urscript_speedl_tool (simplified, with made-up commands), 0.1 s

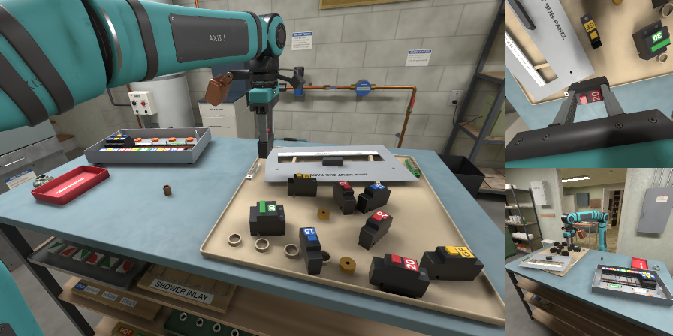R 25 221 582, 0 100 -1, -32 -1 -95, 44. Base. Camera 1268, -3 49 87, 100 6 0

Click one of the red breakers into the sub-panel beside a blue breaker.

speedl(in_tool([-0.240, -0.045, 0.004, -0.01, 0.00, -0.16]), a=5)
rq_move(176)
set_base([0.000, 0.000, 0.00])
